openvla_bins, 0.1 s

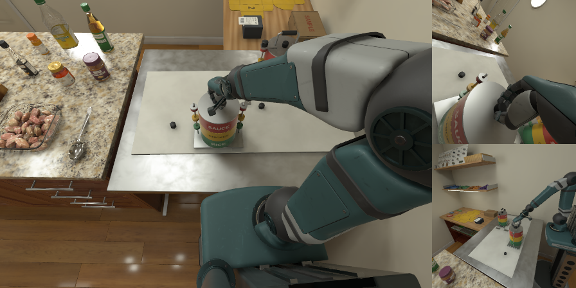R 10 -139 684, 7 40 91, -47 -79 39, 16, tips 15 33 123, 23 64 125, 6 64 124. Base. Head -4 62. Camera 764, 0 -47 -88

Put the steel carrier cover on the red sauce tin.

128 128 128 128 128 128 4 127 117 135 129 134 131 128 133 131 128 128 128 128 128
